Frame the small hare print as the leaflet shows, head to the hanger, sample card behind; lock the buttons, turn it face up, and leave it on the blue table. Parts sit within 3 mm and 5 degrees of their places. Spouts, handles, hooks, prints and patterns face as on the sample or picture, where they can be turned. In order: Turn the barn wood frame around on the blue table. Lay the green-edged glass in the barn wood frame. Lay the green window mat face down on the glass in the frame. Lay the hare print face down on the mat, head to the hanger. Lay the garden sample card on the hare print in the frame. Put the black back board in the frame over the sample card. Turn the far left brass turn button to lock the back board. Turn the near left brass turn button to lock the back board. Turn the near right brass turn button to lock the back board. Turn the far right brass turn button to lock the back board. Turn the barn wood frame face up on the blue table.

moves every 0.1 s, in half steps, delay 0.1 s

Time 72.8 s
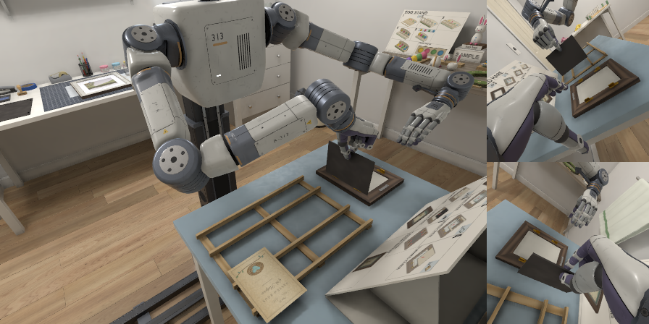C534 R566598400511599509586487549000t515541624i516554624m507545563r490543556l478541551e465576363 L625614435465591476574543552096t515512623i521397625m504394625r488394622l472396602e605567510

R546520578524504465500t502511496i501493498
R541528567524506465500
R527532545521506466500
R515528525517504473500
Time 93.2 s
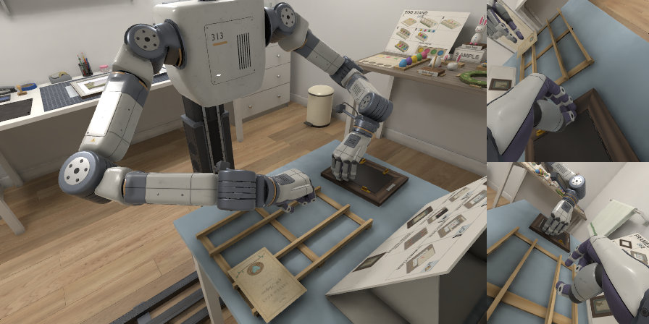C534 R527612370532592522576462552019t515523624i515570625m507543574r490540566l479539560e416580363 L569632420500600499578500563000t515459623i521447625m504446625r487451622l472449610e595582514

L498506499503422499500
L497506501501404498500
L497506498500402500500e459532542
L497506498501400503500
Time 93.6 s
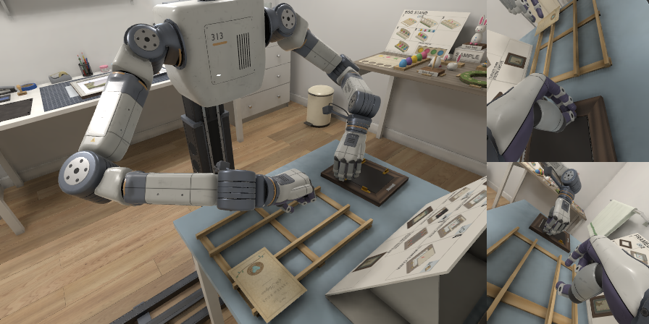C534 R526612370532592522576462552019t515523624i515570625m507543574r490540566l479539560e416580363 L569632420501600500546500589000t515460624i521448624m505445625r487451622l472449610e593582520

L498506496501400503500
L498506496502402501500
L498506496503400499500
L498506496502398501500
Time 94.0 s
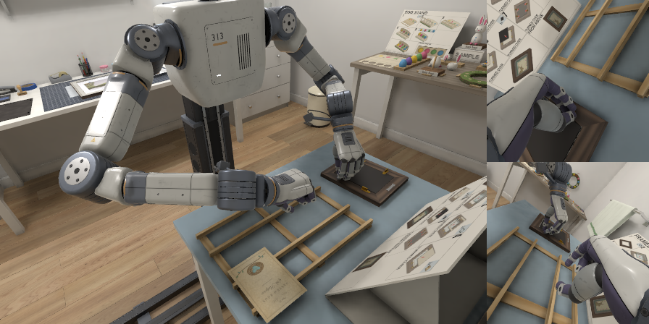C534 R527612370532592522576462552019t515523624i515570625m507543574r490540566l479539560e416580363 L569632419500600499480500598000t515460624i521448624m505445625r487451622l472449610e580594524

L499506494500400500500
L501506496500400500500
L501506496502406501500t505475489i499510496m500511495
L499506497502438501500t506475488i499509496m500510495
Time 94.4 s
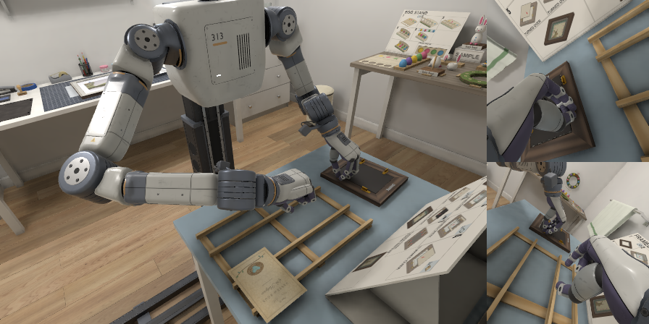C534 R527611370532592521576462552019t515523624i515570625m507543574r490540566l479539560e416580363 L569632418500600499422501563000t514460624i521449624m505445625r487451622l472449610e559610513

hold
Lt509474488i500505498
hold
hold
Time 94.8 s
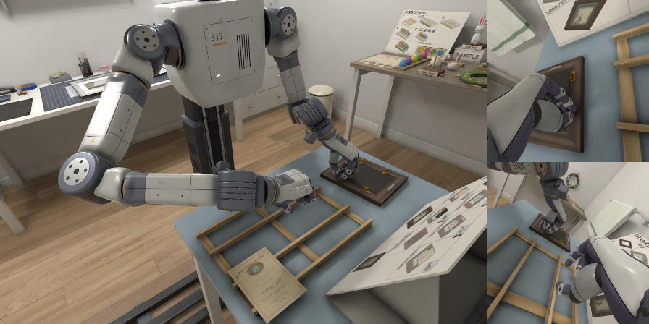C534 R527612370532592522576462552019t515523624i515570625m507543574r490540566l479539560e416580363 L569632418501600499408501540000t511460624i521451623m505442626r487451622l472449610e552614506

L502502501502508501500t505487496i499502499m500507498
L501498503502520501500t500501500i499500500m500501500
L501494503502528501500t500502500i500498500m500498500r500498500l500498500
L501488503502528501500t500504500i500497500m500495500r500495500l500495500
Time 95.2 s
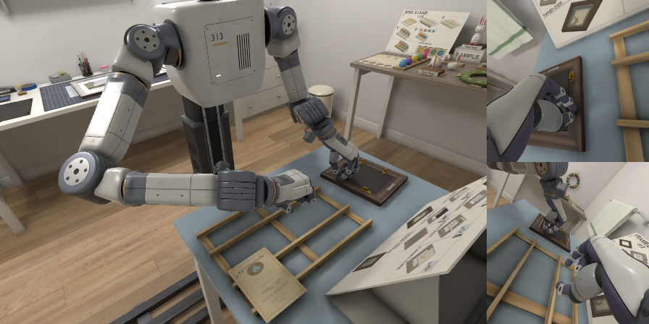C534 R527612370532592522576462552019t515523624i515570625m507543574r490540566l479539560e416580363 L569631418501600500411501546000t512461624i521450624m505442626r487451622l472449610e553613508

L500478500500528500500t501510500i500489501m500490500r500489500l500486500
L501472498500534500500t502510500i500487501m500494500r500484501l500488500
L510480490499558502500t503506500r500488500l500493500
L521494480499582502500m499500500l501495500
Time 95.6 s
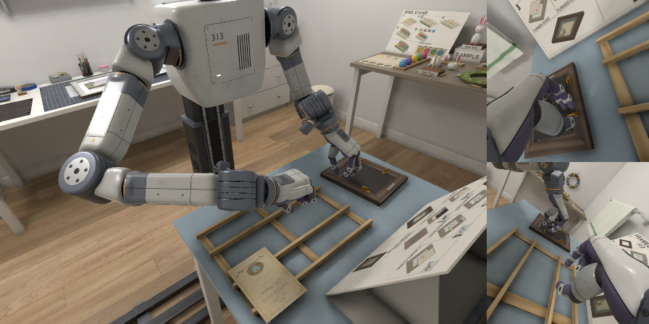C534 R527612370532592522576462552019t515523624i515570625m507543574r490540566l479539560e416580363 L569628418500600500423500564018t512470624i521440625m505434626r487440622l472437610e560610511

L527502475500596500500
L527502475500598500500i500499501
L525502474499600502500
L527502472501600503500
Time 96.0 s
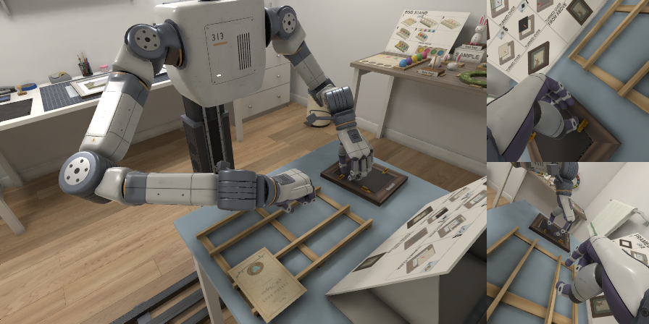C534 R527612370532592522576462552019t515523624i515570625m507543574r490540566l479539560e416580363 L573627414501600501475499597022t515472624i521435625m504434626r487434622l473432610e578599516

L528500473499598502500
L528500473499596502500
L529502472499598502500
L525502474499592502500
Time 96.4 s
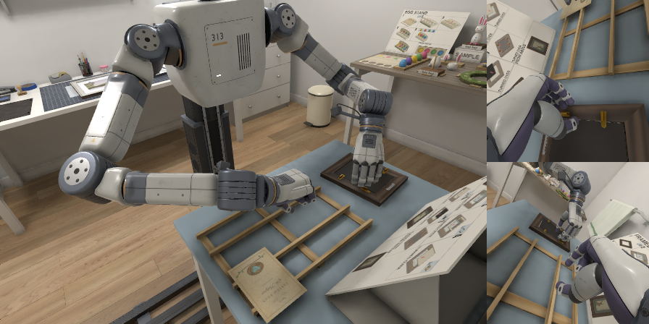C534 R527612370532592522576462552019t515523624i515570625m507543574r490540566l479539560e416580363 L578627408501600501543499590022t515472624i521435626m504434626r487434622l473432610e593587510

L515500481499560502500
L505498493499526502500
hold
hold
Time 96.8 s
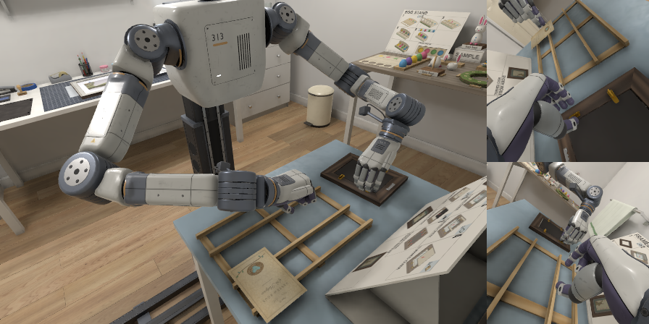C534 R527612370532592522576462552019t515523624i515570625m507543574r490540566l479539560e416580363 L582627404500600500578500563022t515472624i521435626m504434626r487434622l473432610e596584497

hold
hold
L502512501501498498500t500496501i500506500m500506500r500505500l500505500
L502522504501496498500
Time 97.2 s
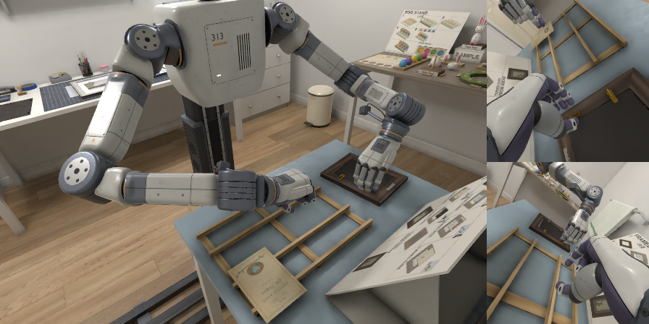C534 R527612370532592522576462552019t515523624i515570625m507543574r490540566l479539560e416580363 L582627404500600500578500563022t515472624i521435626m504434626r487434622l473432610e596584497

L501522503500496500500t500496500i500507499m500506499r500505500l500506500
L500514500t500494500i500507500m500506500r500505500l500506500
Li500506500m500506500r500505500l500506500
L500504500t500495500i500506500m500505500r500505500l500506500
